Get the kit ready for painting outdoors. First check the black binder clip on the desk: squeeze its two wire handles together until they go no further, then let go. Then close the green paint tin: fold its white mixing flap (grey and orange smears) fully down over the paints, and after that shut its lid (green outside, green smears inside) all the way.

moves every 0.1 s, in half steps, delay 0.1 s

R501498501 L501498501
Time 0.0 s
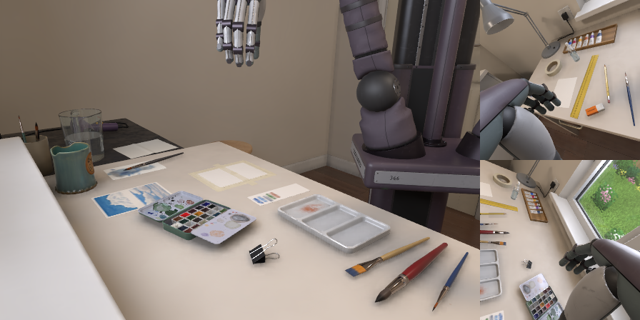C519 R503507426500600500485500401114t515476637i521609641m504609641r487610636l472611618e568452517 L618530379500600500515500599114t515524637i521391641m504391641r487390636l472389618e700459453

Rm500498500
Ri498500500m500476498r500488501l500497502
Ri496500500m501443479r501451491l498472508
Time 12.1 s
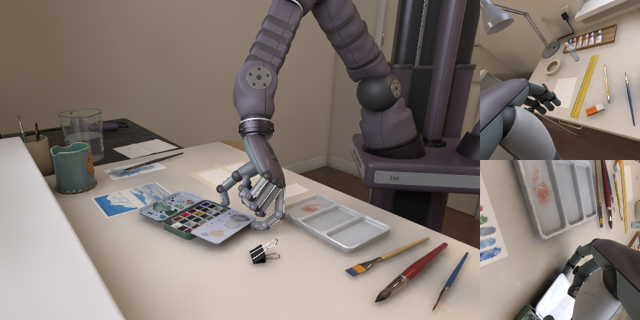C519 R497577402446582479574534442035t515506628i515578629m506535580r491533571l478531563e543468491 L617530379500600500515500599114t515524637i521391641m504391641r487390636l472389618e700459453

R487452513
R480442517
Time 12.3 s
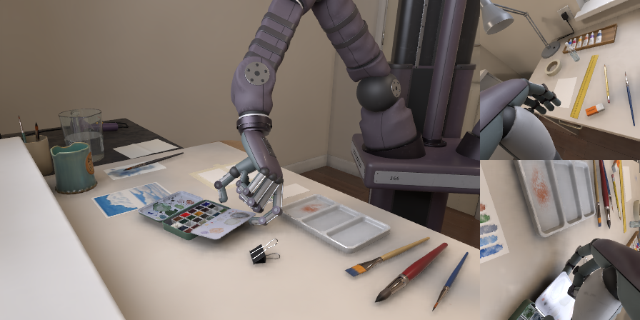C519 R496575403446582479574534442035t515506628i515578629m506535580r491533571l478531563e544467492 L617530379500600500515500599114t515524637i521391641m504391641r487390636l472389618e700459453

R467438527
R456440538
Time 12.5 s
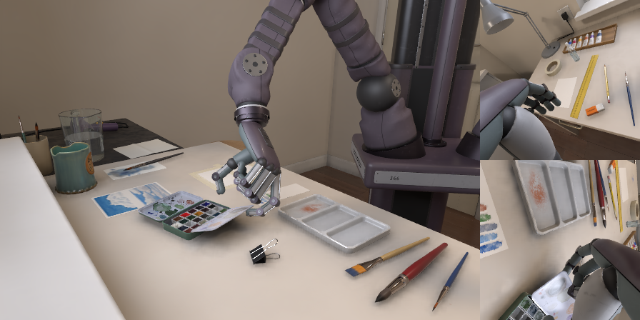C519 R495570404446582479574534442035t515506628i515578629m506535580r491533571l478531563e545466493 L618530379500600500515500599114t515524637i521391641m504391641r487390636l472389618e700459453

R446450545
R439464552
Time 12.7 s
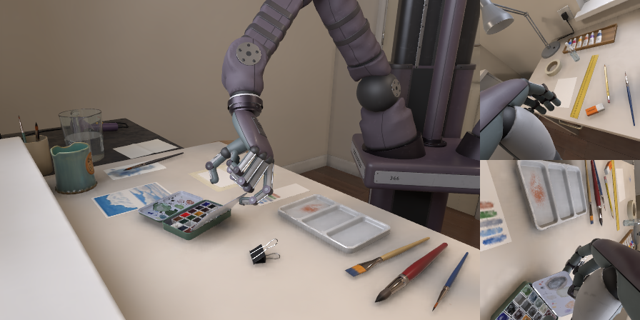C519 R491566406446582479574534443035t515506628i515578629m506535580r491533571l478531563e546464495 L617530379500600500515500599114t515524637i521391641m504391641r487390636l472389618e700459453

R433486554
R433504554
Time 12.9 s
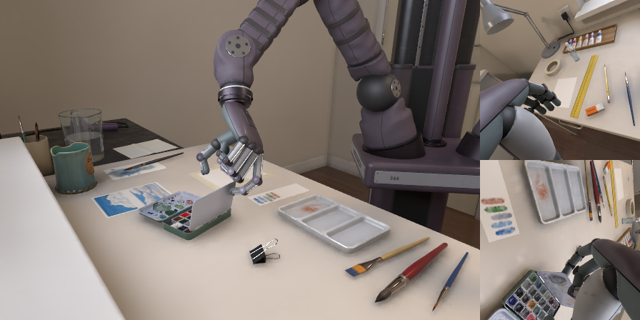C519 R486563410446582479574534442035t515506628i515578629m506535580r491533571l478531563e547464496 L617530379500600500515500599114t515524637i521391641m504391641r487390636l472389618e700459453

R440526550
R449542542
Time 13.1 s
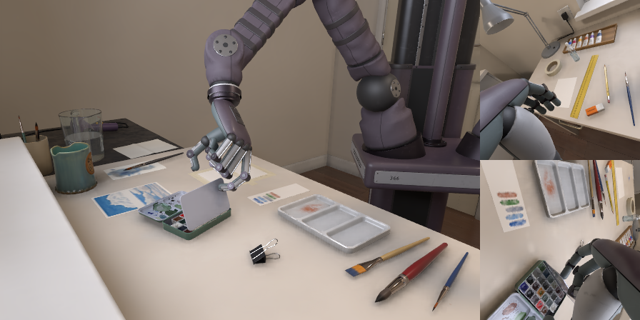C519 R481564414446582479574534442035t515506628i515578629m506535580r491533571l478531563e546464497 L617530379500600500515500599114t515524637i521391641m504391641r487390636l472389618e700459453

R464550529
R477548520t500503495i500494493
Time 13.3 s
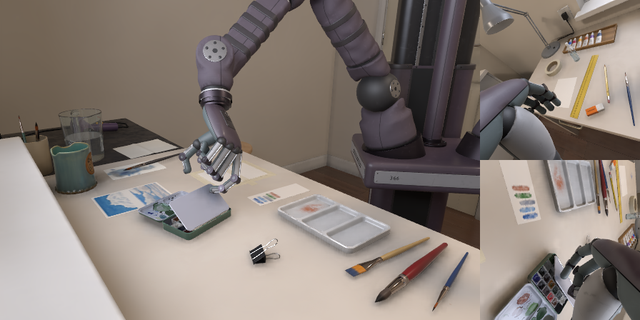C519 R477567417447582479574534442035t515506628i515578629m506535580r491533571l478531563e544466497 L617530379500600500515500599114t515524637i521391641m504391641r487390636l472389618e700459453

R483528517494500494500t500511493i500488493
R479510518489500486500t500511495i501488496
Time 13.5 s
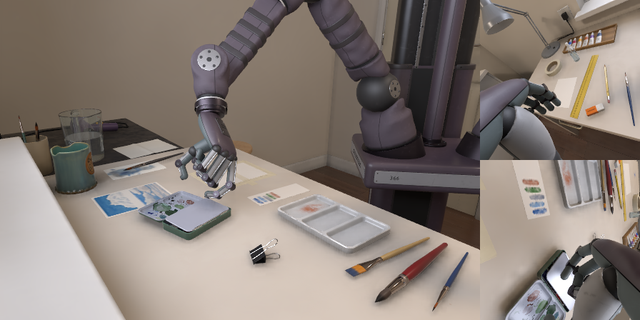C519 R475571419447582479574534442030t515509625i515574625m506535580r491533571l478531563e542467496 L617530379500600500515500599114t515524637i521391641m504391641r487390636l472389618e700459453

R456498532479500476500t500511498i501489500
R434494545473500467500t501510499i500495500
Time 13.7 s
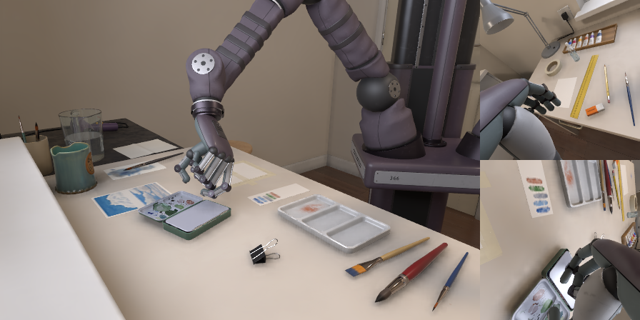C519 R474572420450583476576529442018t515517622i515565623m506535580r491533571l478531563e541468496 L618530379500600500515500599114t515524637i521391641m504391641r487390636l472389618e700459453

R427498549471500464500i500495500
R436500543471500464500t500496499i501497498r500500499e436562509
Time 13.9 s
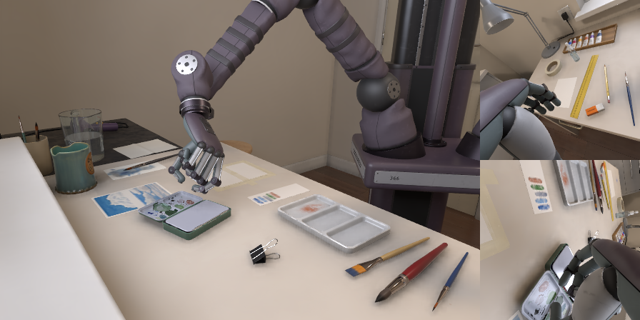C519 R469572423457586471578518440010t515523622i516562623m506535580r491533571l478531563e538471496 L618530379500600500515500599114t515524637i521391641m504391641r487390636l472389618e700459453

R459502529478500474500t500503498i502488494m500501497r500500497l500501498
Rt500500501i500498500m500501500r500499500l500501500
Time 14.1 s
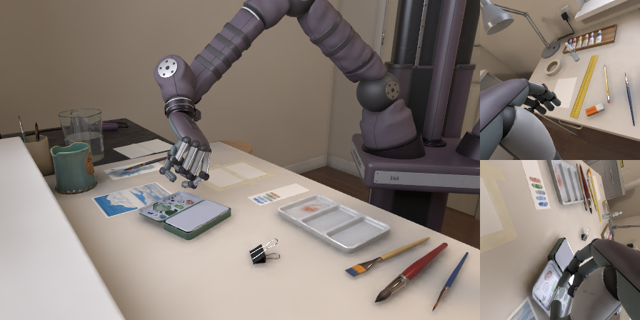C519 R464572426466587464579506439010t515522621i516559622m506534579r491533570l478531563e533475497 L617530379500600500515500599114t515524637i521391641m504391641r487390636l472389618e700459453

R493498507t501502501r500500501l500500501
Rt501502500i500500501m500500502r500500501l500500501
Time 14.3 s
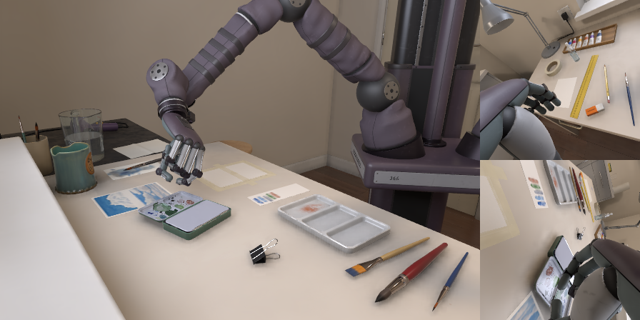C519 R463573427469587461579501439006t516525621i517556621m507535578r491532569l478532562e530478498 L617530379500600500515500599114t515524637i521391641m504391641r487390636l472389618e700459453

Rt501501500i500501501m500500501
Rt500501500
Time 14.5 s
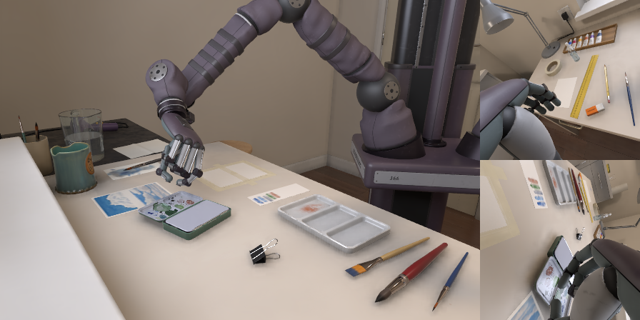C519 R463573427469587461579500439005t516526621i517557622m507535579r491532570l478532563e529479498 L618530379500600500515500599114t515524637i521391641m504391641r487390636l472389618e700459453

R501498501
R501506501
R504516501
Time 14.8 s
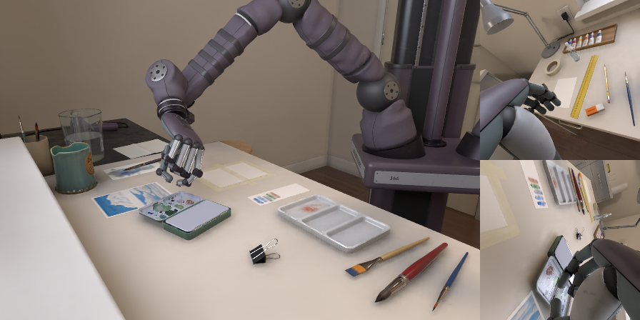C519 R463573427469587461579500439006t516526621i516558623m507535579r491532570l478532563e529479498 L617530379500600500515500599114t515524637i521391641m504391641r487390636l472389618e700459453

R504524501
R503528503t500505500i500495500
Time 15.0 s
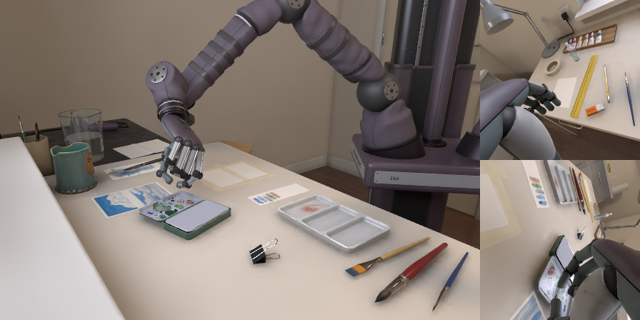C519 R463574427469587461579500439006t516526621i516558623m507535580r491532570l478532563e529479498 L617530379500600500515500599114t515524637i521391641m504391641r487390636l472389618e700459453

R501524501
R501520501i501495500
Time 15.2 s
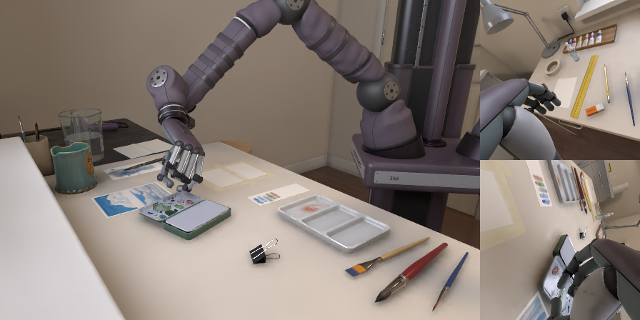C519 R463576427469587461579500439002t516528622i516556623m507535579r491532570l478532563e529480497 L617530379500600500515500599114t515524637i521391641m504391641r487390636l472389618e700459453

R501516501i501494499
R501510501i501494499
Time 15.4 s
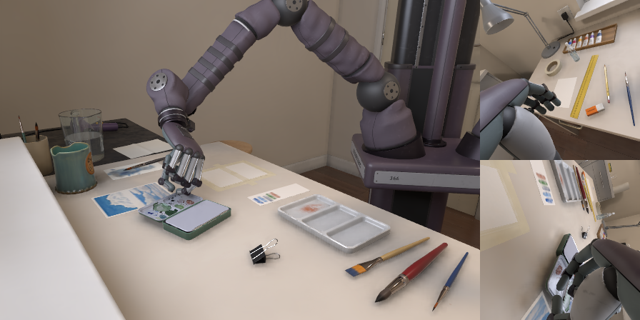C519 R463578427469587461579500439000t516531621i517553623m507535579r491532570l478532563e528481497 L617530379500600500515500599114t515524637i521391641m504391641r487390636l472389618e700459453

R501506501t500501500i500495500
Rt501503500i500496500
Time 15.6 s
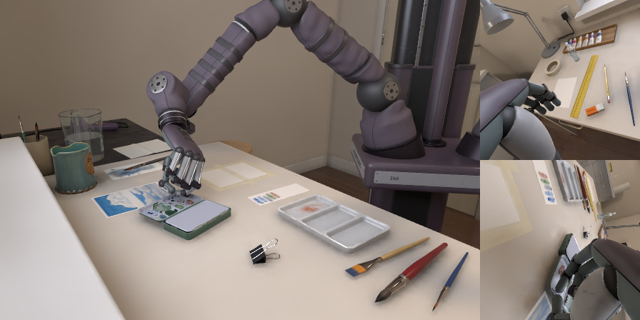C519 R463579427469587461579500439000t516531621i518549623m507535579r491532570l478532563e528481497 L617530379500600500515500599114t515524637i521391641m504391641r487390636l472389618e700459453

Rt501503500
Rt500499500i500499499
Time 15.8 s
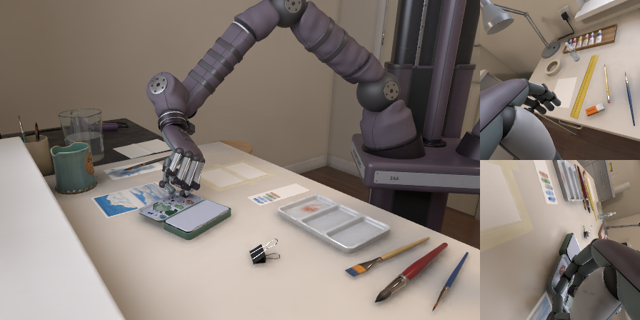C519 R463580427469587461579500439000t517533622i517547623m507535579r491532570l478532563e527482497 L617530379500600500515500599114t515524637i521391641m504391641r487390636l472389618e700459453

Rt500501499i501497498m500500499r500500499l500500499
R503498500t500502499m500500496r500500496l500500497
hold
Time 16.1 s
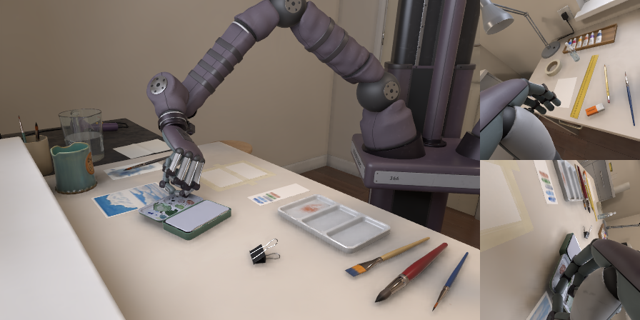C519 R463580427469587461579500439000t517533621i518546622m507535579r491532569l478532562e527482497 L617530379500600500515500599114t515524637i521391641m504391641r487390636l472389618e700459453

Ri500498499m500500496r500500496l500500497
Rm500500496r500501497l500501497
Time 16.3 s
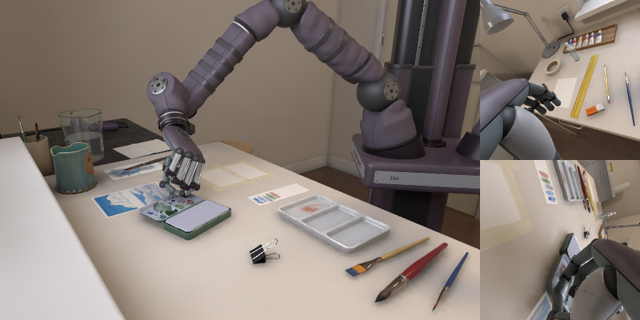C519 R463580427469587461579500439000t517533621i518546622m507535576r491532566l478532560e527482497 L617530379500600500515500599114t515524637i521391641m504391641r487390636l472389618e700459453

Rr500501497l500501497
Ri500497499m500501497r500501498
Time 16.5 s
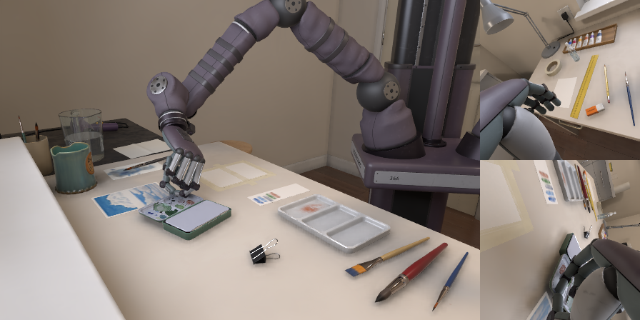C519 R463580427469587461579500439000t517533621i518546622m507535573r491533564l478533558e527482497 L617530379500600500515500599114t515524637i521391641m504391641r487390636l472389618e700459453

Rt500503499r500501498l500501498
Rm500501498
R501496501500500503500
R503490500508500511500r500501499
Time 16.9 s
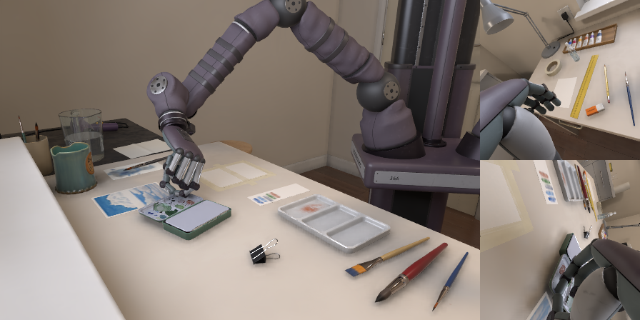C519 R463580427469587461579500439000t517533621i518545622m507536571r491534562l478534555e527482497 L617530379500600500515500599114t515524637i521391641m504391641r487390636l472389618e700459453

R507482499517500523500t501503499
R509472497524500533500
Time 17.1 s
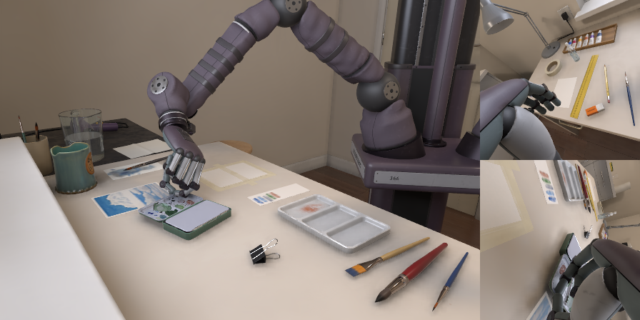C519 R463580427468587461579502439000t517533621i518545623m507536570r491534561l478534555e528481497 L617530379500600500515500599114t515524637i521391641m504391641r487390636l472389618e700459453

R510466496529500538500
R513462493532500541500m500500499l499500499
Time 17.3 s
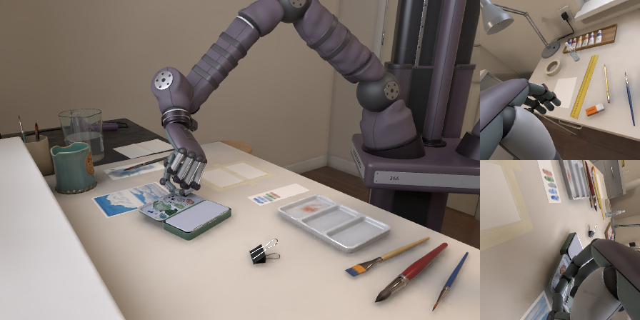C519 R463578427462586466579511439000t517533621i518545623m507536570r491535561l478534555e531478496 L617530379500600500515500599114t515524637i521391641m504391641r487390636l472389618e700459453

R514464492535500544500t500504498i501497498r500500499
R516466490535502544500t500505498i501496498m500501498r499501498l500501498
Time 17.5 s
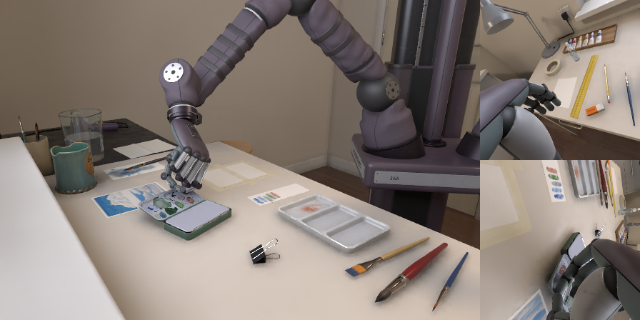C519 R463576427453584473577524441000t517533621i518545623m507536570r491535561l478534555e535474496 L618530379500600500515500599114t515524637i521391641m504391641r487390636l472389618e700459453

R517468489534502543500i501495497m500501498l500501498
R517472489529500538500t500506498m500501498r500501498e544470476
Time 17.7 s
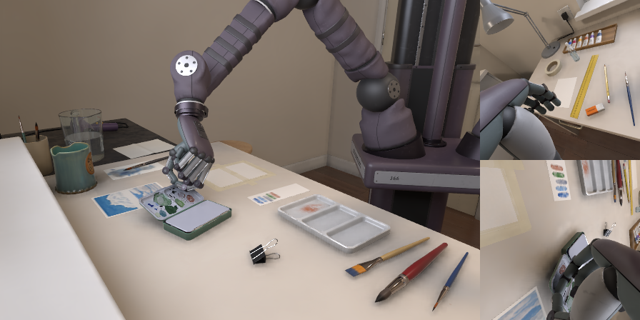C519 R463573426443580481573539444000t517533621i518545623m507537569r491535560l477534554e539470495 L617530379500600500515500599114t515524637i521391641m504391641r487390636l472389618e700459453

R516476490524500533500m500500498l500501499e541474471
R514482492521500527500t501504498i501496497e543478461
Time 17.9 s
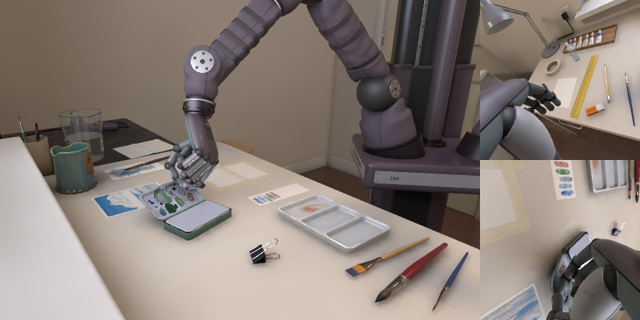C519 R464571426435575488568551447000t517533621i518545623m507537567r491536559l477535553e542468494 L617530379500600500515500599114t515524637i521391641m504391641r487390636l472389618e700459453

R514482492520500526500i501496498e549480450
R514484492520500526500t500502499i500497498m500500501r500499501l500499501e557482438
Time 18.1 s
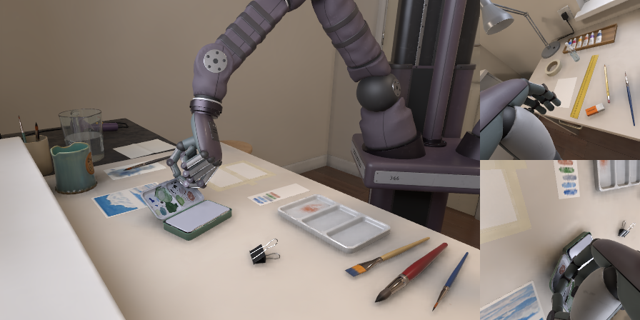C519 R465569425429570492564559450000t517533621i518545623m507537566r491536558l477536552e545466492 L617530379500600500515500599114t515524637i521391641m504391641r487390636l472389618e700459453

R516484490520500526500t500503499m500499503r500499502l500499502e564484431
R517484489521500527500t500504499i501497498e573488423
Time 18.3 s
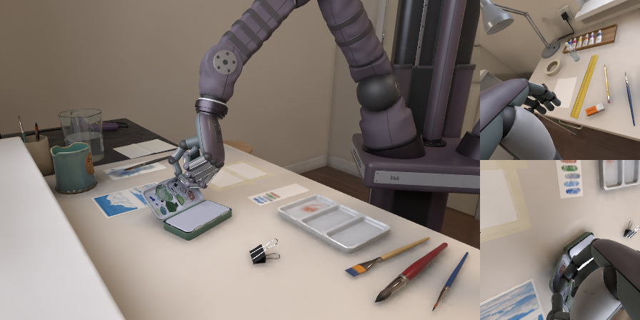C519 R465568425425565496560566454000t517533621i518545623m507537566r491536558l477535552e549464488 L617530379500600500515500599114t515524637i521391641m504391641r487390636l472389618e700459453

R520482486525500531500i501496498m500500501e587494406
R523482483529500538500t500505498m500501499r500501499l500500499e606502388
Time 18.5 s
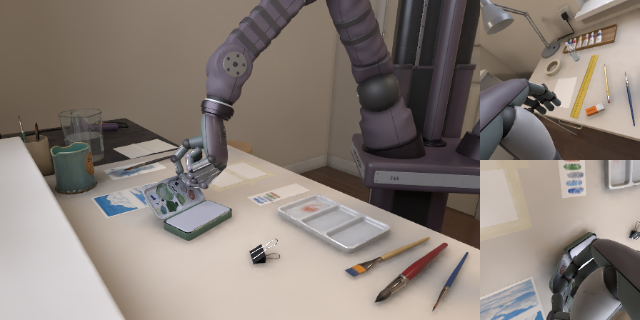C519 R466567424420560499555572457000t517533621i518545623m507536568r491535560l477535554e554463482 L617530379500600500515500599114t515524637i521391641m504391641r487390636l472389618e700459453

R527480479534500543500t500506498i501495497m500501498e626516371
R530482479533500546500i501494496r500501498l500501498e641534361
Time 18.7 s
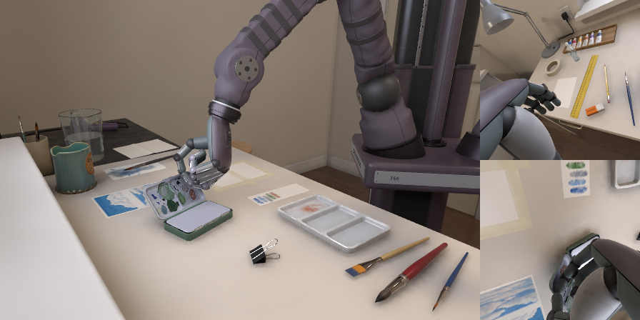C519 R467566423416553503549579463000t517533622i518545623m507537568r491536560l477535554e561463475 L617530379500600500515500599114t515524637i521391641m504391641r487390636l472389618e700459453

R530482479533500546500e653556356
R530486479533500546500t500506497m500500499e657580357
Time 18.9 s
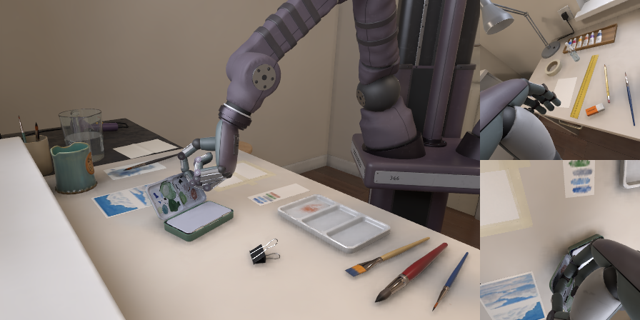C519 R469564422410543507539587470000t517533622i518545623m507537567r491536558l477535553e570464465 L618530379500600500515500599114t515524637i521391641m504391641r487390636l472389618e700459453

R530488479535500547500e658604362
R530494479535500547500e657630369
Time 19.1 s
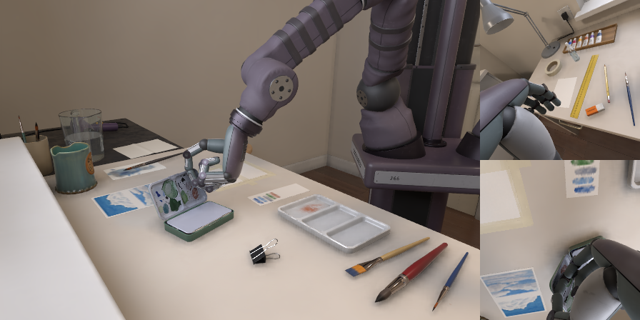C519 R471563421406532510529593478000t517533622i518545623m507537566r491537558l477536552e582469455 L618530379500600500515500599114t515524637i521391641m504391641r487390636l472389618e700459453

R530498479535500547500e651656380
R530500479532500544500e638670398
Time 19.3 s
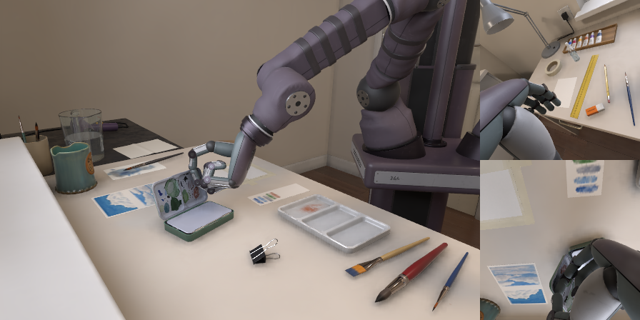C519 R473562419403519512517598487000t517533622i518545623m507537566r491537558l477536552e594477444 L618530379500600500515500599114t515524637i521391641m504391641r487390636l472389618e700459453

R521502485524500533500
R514502492
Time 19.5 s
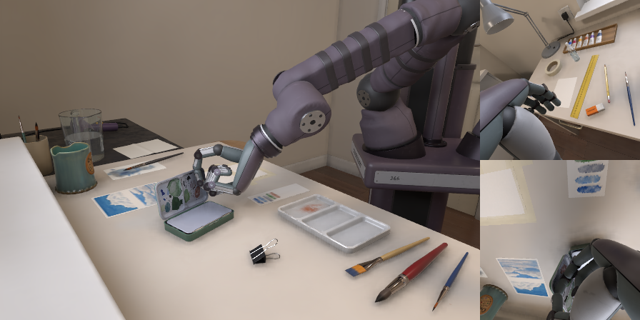C519 R475561417401506513505600496000t517533622i518545623m507537566r491537558l477536552e605489436 L618530379500600500515500599114t515524637i521391641m504391641r487390636l472389618e700459453

hold
hold
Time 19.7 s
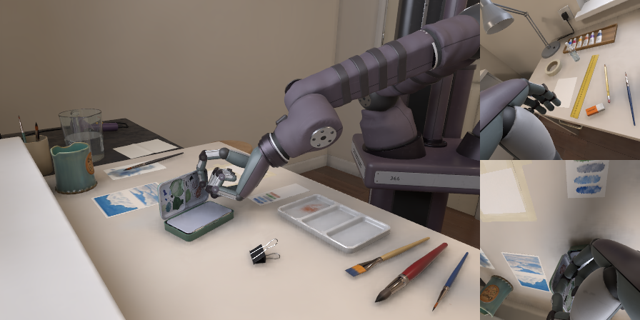C519 R476561416401498513498600501000t517533622i518545623m507537566r491537558l477536552e611498432 L618530379500600500515500599114t515524637i521391641m504391641r487390636l472389618e700459453

hold
hold
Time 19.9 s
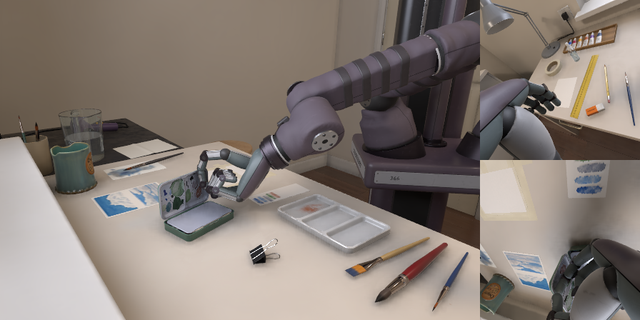C519 R477561416401497513497600502000t517533622i518545623m507537566r491537558l477536552e612499431 L618530379500600500515500599114t515524637i521391641m504391641r487390636l472389618e700459453

Rt500505498i500496498
R501498501t500502499i500499499
Rt500499500i500501500e506514494
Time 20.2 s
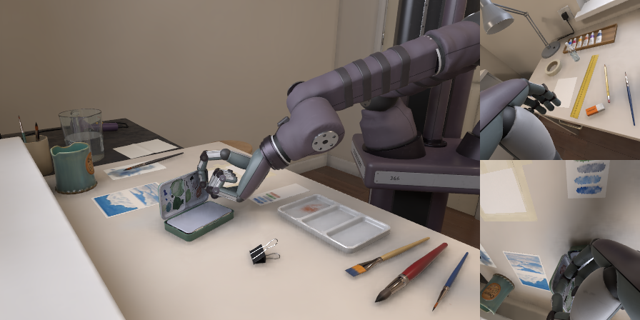C519 R477561416401497514497600502000t517533622i518545622m507537566r491537558l477536552e612499431 L618530379500600500515500599114t515524637i521391641m504391641r487390636l472389618e700459453

Rt500497500i500504500
Rt499494501i499506500
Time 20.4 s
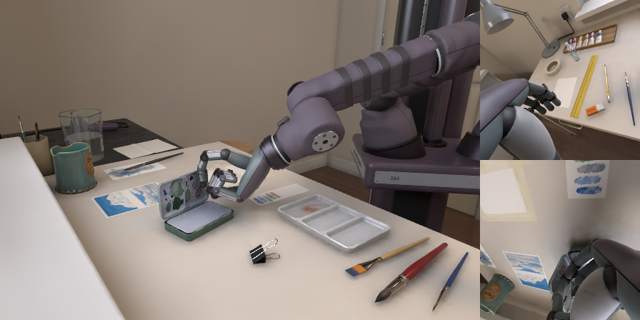C519 R477561416401497514497600502000t517533621i518545622m507537566r491537558l477536552e612500431 L618530379500600500515500599114t515524637i521391641m504391641r487390636l472389618e700459453

Rt498485500i498518500m500498506r500498505l500498504
Rt498485501i497521500m500497509r500498506l500498505
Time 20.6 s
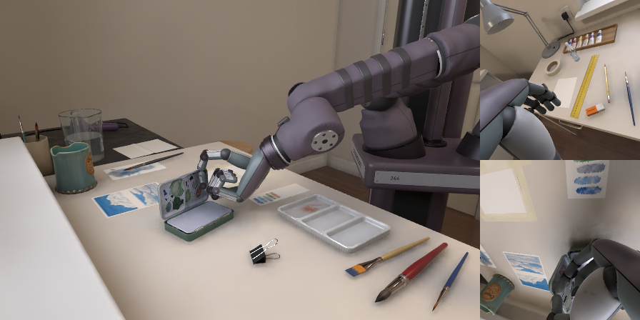C519 R477561416401497514497600502000t517530622i518548622m507537566r491537558l477536552e613501431 L618530379500600500515500599114t515524637i521391641m504391641r487390636l472389618e700459453

Rt499489501i498516500m500498509r500498506l500498505
Rt500496499i499508500m499500507r500498506l500499506
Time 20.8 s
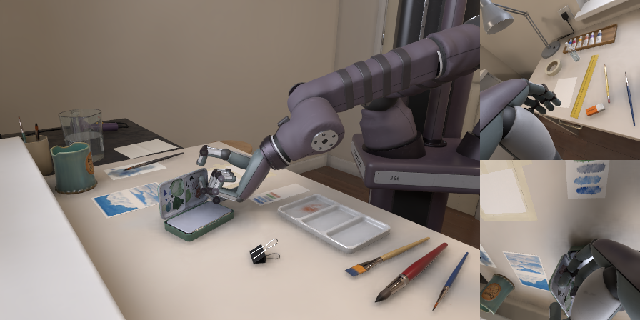C519 R477561416401497514497600502015t515518622i516561622m507535571r491535562l477534555e613501431 L618530379500600500515500599114t515524637i521391641m504391641r487390636l472389618e700459453

Rt500499499i499507501m499501505r500498506l500498505
Rt500500499l500499504
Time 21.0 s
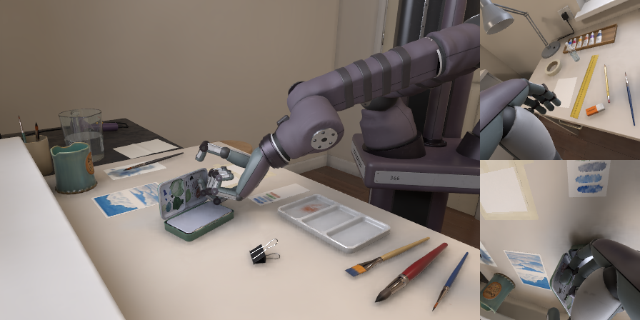C519 R476560416401497513497600502020t515515623i515565622m507534575r491534564l477533557e612501431 L618530379500600500515500599114t515524637i521391641m504391641r487390636l472389618e700459453

Ri499507501m500500502
Ri499507500r500500501
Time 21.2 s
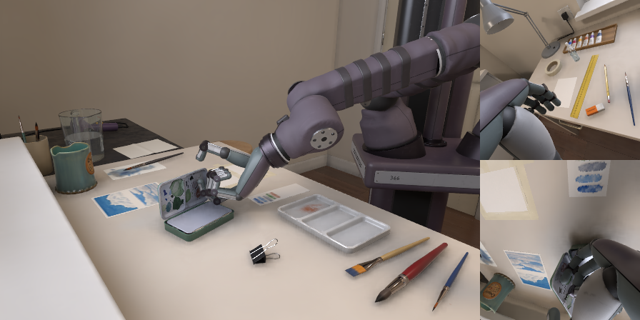C519 R476560416401497513497600502021t515515622i515567623m506535579r491532569l477532562e612500431 L618530379500600500515500599114t515524637i521391641m504391641r487390636l472389618e700459453

R506506503494502491500
R506506506486502480500i499507500
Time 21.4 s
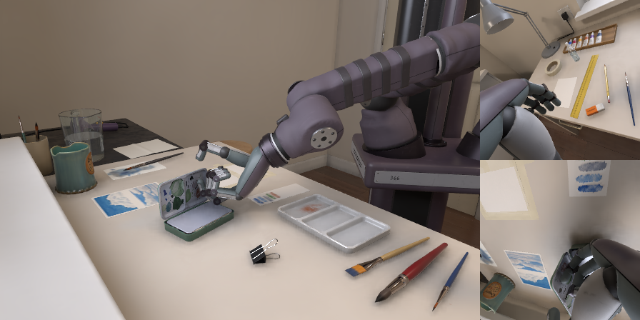C519 R476560416401497513497600502021t515515622i515567622m506535580r491532570l477532562e612500431 L618530379500600500515500599114t515524637i521391641m504391641r487390636l472389618e700459453

R506506506476502470500i500508500
R506506506472500463500
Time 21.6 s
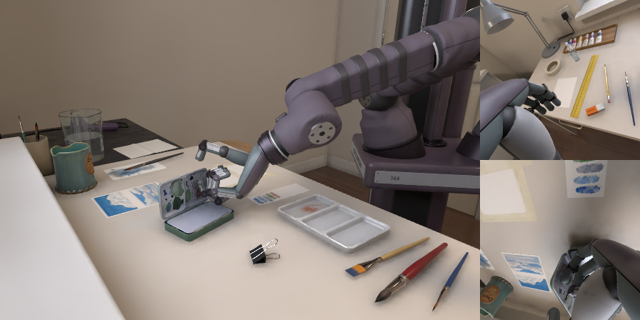C519 R476560416401503514502600498022t515515622i515568622m506535580r491532570l477532562e611498432 L618530379500600500515500599114t515524637i521391641m504391641r487390636l472389618e700459453

R504502504468500459500
R501498504466500457500
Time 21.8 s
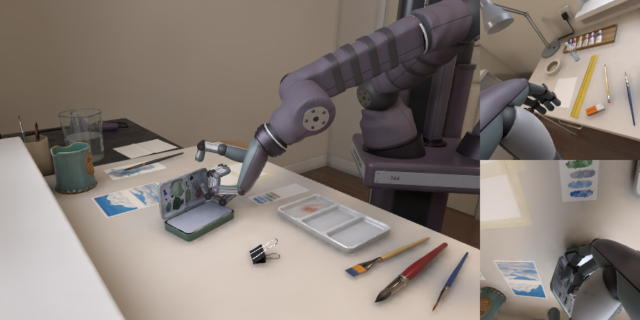C519 R477561417402513514512599491024t515515622i515573622m506535580r491532570l477532562e606489436 L618530379500600500515500599114t515524637i521391641m504391641r487390636l472389618e700459453

R497494506465500459500i499501501
R494492506465500459500i500496500
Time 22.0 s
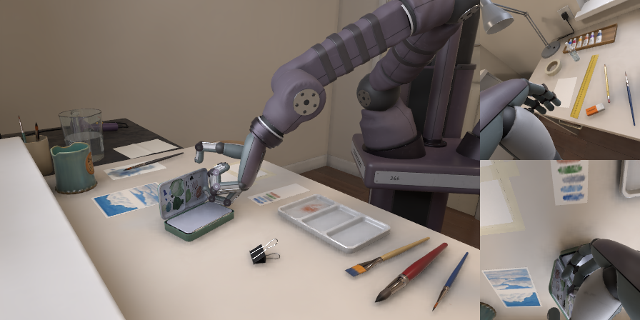C519 R477562417404526512523596482025t515515622i515575622m506535580r491532570l477532562e600481441 L618530379500600500515500599114t515524637i521391641m504391641r487390636l472389618e700459453

R494494506464500457500i500495500
R494496506465500456500i500495500
